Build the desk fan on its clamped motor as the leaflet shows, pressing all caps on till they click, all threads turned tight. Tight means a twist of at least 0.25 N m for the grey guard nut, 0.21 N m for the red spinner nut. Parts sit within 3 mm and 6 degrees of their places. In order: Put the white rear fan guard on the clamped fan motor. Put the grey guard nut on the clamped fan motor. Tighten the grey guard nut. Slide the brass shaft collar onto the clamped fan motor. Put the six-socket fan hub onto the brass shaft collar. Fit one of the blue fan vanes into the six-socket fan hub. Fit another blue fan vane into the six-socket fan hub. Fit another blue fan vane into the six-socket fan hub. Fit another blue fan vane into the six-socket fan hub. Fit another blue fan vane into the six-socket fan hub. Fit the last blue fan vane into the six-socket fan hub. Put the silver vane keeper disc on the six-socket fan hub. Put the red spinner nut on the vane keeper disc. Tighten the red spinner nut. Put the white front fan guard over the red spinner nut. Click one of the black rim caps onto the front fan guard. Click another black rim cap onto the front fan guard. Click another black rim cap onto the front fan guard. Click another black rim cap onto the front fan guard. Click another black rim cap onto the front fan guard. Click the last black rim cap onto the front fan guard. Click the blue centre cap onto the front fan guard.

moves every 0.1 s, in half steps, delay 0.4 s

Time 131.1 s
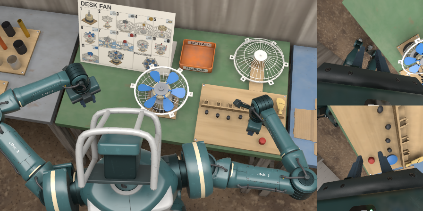C564 R584871398500600500532500595041e600806325 L422836413499600500588500548029e359774372

hold
R501502502500500500500
R500500500
hold
R500506500
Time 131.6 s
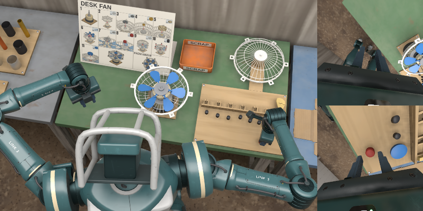C564 R593881394500600500532500595041e599806322 L422836413499600500588501548029e359773372

R500516500
R500522500
R500524500
R498522501
R498520499
R500516500
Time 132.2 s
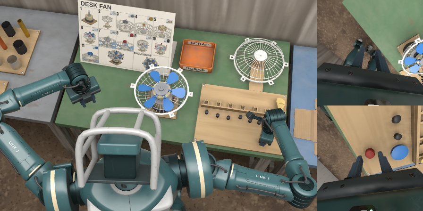C564 R593884394500600500532500595041e599805323 L422836413499600500588501548029e359774372

hold
hold
hold
R500500500500500500460
hold
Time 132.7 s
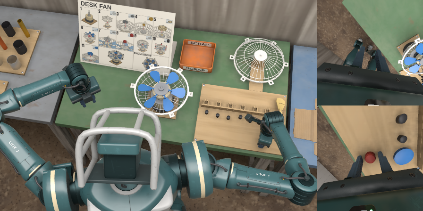C564 R593888394500600500532500595041e600805325 L422836413499600500588501548029e359774372

hold
hold
hold
hold
R498488501
R494470502500498500500
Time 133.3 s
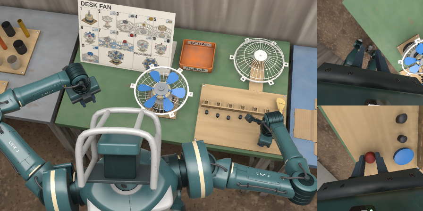C564 R593888394500600500532500595027e600805325 L422836413499600500588501548029e359774372

R481454508500484500500e498504494
R463442517498460501500e502504506
R440438530498440501500e505504526
R416438539500426500500
R403442545500418500500
R397448547498416501500
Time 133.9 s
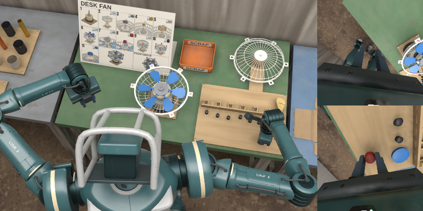C564 R590881395500600500524500597027e600806324 L422836413499600500588501548029e359774372

R393454548498418501500
R391458549501418502500
R391462549501418502500
R390464551500418500500
R390468551500418500500e460480620
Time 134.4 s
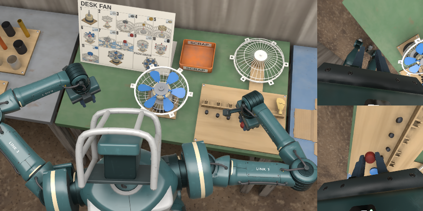C564 R566865406501600499454501589027e601804344 L422836413499600500588501548029e360774372

R390470551500416500500e451476617
R389470549501416502500e439476612
R387474550501418502500e429480606
R388476552501418502500e420478598
R388480552500418500500
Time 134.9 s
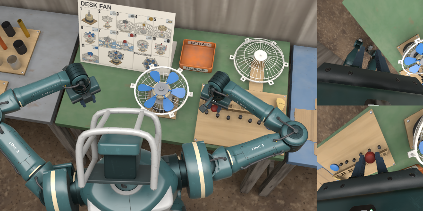C564 R537855419501600500405501531027e593800375 L422836413499600500588501548029e360774372

R391482549502420499500
R396486545502424501500
R415496537502440501500
R443508527501464502500
R469512515501482502500
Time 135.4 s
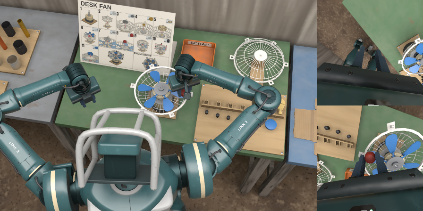C564 R507849433501600500411501455027e570795401 L422836413499600500588501548029e360774372

R489512505
R498508501
hold
hold
hold
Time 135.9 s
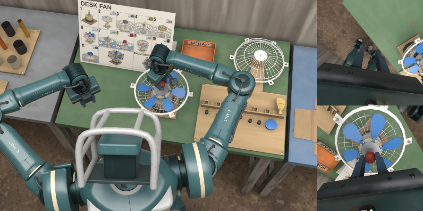C564 R490849440500600500435500424027e558795409 L422836413499600500588501548029e360774372

R502502499
R504504499
R502508499
R500510500
R500512500
R500512500
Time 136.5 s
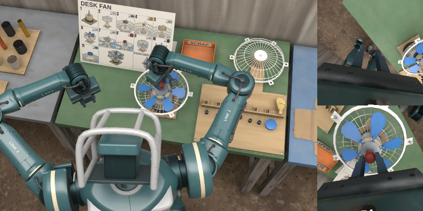C564 R490850440500600501434500424027e559796409 L422836413499600500588501548029e359774372

R500512500
R500510500
R500510500
hold
R500500500
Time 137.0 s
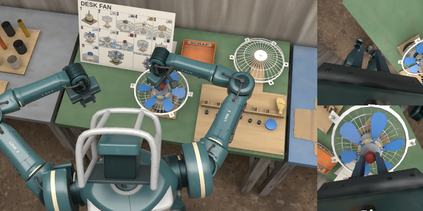C564 R490853440499600501434500424027e559797409 L422836413499600500588501548029e359774372

hold
hold
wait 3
R500500500500546500500
R500500500498592501500
R500500500498608501500
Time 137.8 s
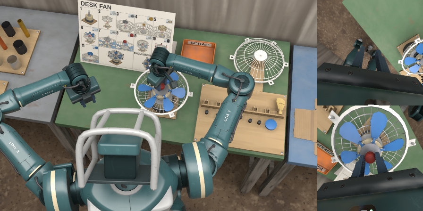C564 R490853440499600501434500424027e559797409 L422836413499600500588501548029e359774372

R500502500498608501500
R500502500499610502500e500494500
R502502499499612502500
R502502499499610502500
R502500499499610502500
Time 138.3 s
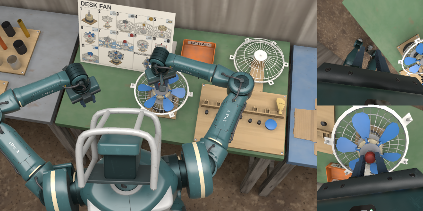C564 R490853440500600500401500487027e558797409 L422836413499600500588501548029e359774372

R502500499499612502500e503494497
R502500499501612502500
R502500499500610500500
R502500499498610501500
R502500499498610501500e500494500
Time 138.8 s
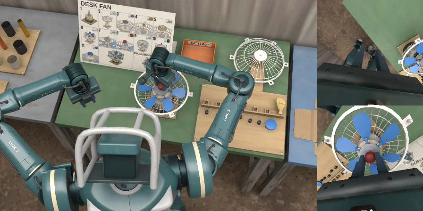C564 R490853440499600500438499578027e559796409 L422836413499600500588501548029e359774372

R502502499498610501500
R502502499500610500500
R502502499498612501500e503492497
R502502499499610502500
R502500499498610501500
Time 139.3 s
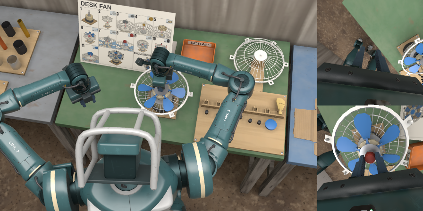C564 R490853440499600501534500594027e559795409 L422836413499600500588501548029e359774372

R502500499498610501500
R501500498499612502500
R501500498499610502500e501490498
R501500498499610502500
R501500498498610501500
